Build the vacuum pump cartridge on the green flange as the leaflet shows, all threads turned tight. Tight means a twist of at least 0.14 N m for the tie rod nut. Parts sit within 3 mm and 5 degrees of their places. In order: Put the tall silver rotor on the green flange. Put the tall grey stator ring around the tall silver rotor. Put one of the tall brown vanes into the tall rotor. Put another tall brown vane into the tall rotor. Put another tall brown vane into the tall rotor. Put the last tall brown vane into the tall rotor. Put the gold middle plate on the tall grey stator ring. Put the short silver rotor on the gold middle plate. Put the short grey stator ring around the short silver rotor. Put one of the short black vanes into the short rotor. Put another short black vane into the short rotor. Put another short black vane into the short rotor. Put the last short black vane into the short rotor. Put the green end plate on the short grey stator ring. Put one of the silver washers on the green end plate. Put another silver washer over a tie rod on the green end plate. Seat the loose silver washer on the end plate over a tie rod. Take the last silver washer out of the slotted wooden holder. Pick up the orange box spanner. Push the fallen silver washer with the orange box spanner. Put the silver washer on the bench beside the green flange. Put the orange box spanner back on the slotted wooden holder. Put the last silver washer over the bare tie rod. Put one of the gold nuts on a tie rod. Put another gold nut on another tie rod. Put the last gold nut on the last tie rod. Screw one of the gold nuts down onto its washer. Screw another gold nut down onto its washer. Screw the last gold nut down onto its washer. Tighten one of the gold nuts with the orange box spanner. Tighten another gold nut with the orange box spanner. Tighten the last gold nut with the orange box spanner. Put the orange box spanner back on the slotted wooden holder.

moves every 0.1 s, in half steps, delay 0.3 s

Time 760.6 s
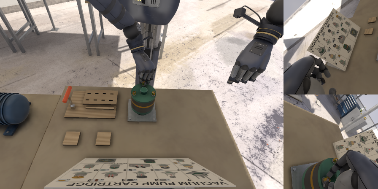C549 R513623379486598486554496416002t515535625i516557625m507545563r490542556l478541551e447530385 L584586347499600499562501578015t517474606i517432608m507456574r490460566l479461559e649526427

R495504496501610502500e557610519
R495504496501596502500e569498494
R496502498499566503500e550458485
R496502498498530501500
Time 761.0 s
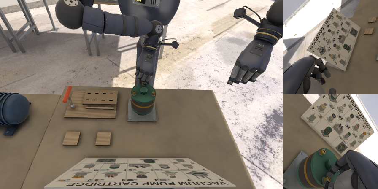C549 R513623379481598503473498404001t516535624i516557625m507545563r490542556l478541551e452564388 L584586347499600499562501578015t517474606i517432608m507456574r490460566l479461559e649526427

R496502498500508500500
hold
hold
R500504500500498500500t500509497i501493497
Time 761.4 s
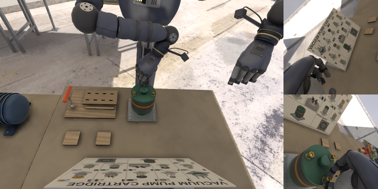C549 R513623378482598510438497421001t516535625i516557625m507545563r490542556l478541551e459559386 L584586347499600499562501578015t517474606i517432608m507456574r490460566l479461559e649526427

R503504501500492500500t499500500i500501500
R501502502501474497500t500498500i500501500e487504502
R501502502499452496500t500497500i500502500e463516506
R499502503498424494500t500496500i499503500e437510507
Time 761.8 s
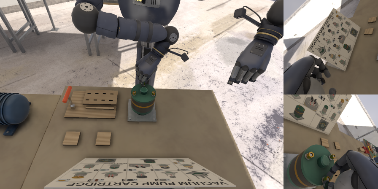C549 R513623379481598510439496421002t516535624i516558625m507545563r490542556l478541551e459559386 L584586347499600499562501578015t517474606i517432608m507456574r490460566l479461559e649525427

R499502503499398491500
R499500503499386491500
R498498504502386492500i500501500m500498504r500500503l500499502e397428512
R495498503503390493500m500499504r500499504l500498505e400422520
